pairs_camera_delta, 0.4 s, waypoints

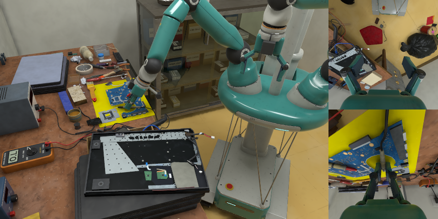R -162 -20 1143, -50 68 54, -3 61 -79, 10. L 295 -103 779, -1 79 61, 91 26 -32, 96. Camera 1465, 1 -79 -61

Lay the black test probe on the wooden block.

R: position x=+3 y=-55 z=-43 rotation rx=-0.2 ry=+8.2 rz=-11.1 grip=-10 | L: position x=+0 y=+0 z=+0
